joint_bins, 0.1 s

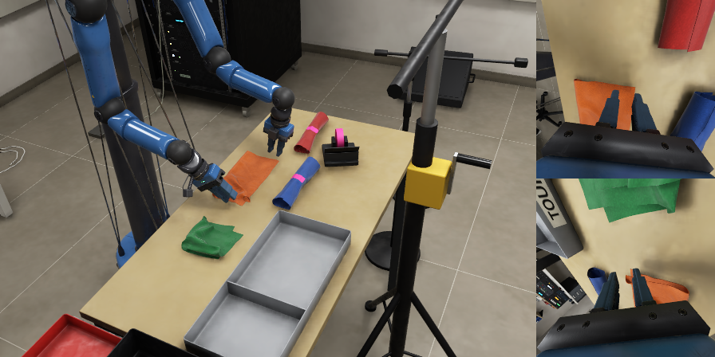R joints 11 -10 98 26 -59 -116, 484 -209 55, 54 27 -79, -82 -4 -57, 26. L joints -16 21 67 3 -99 -78, 499 87 52, -20 1 -98, 98 -6 -20, 25. Torso joints 840. Base. Camera 1289 -1346 1165, -40 69 -60, 89 46 -6

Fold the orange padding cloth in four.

127 127 130 124 128 129 71 128 129 128 129 127 126 68 128 128 128 128
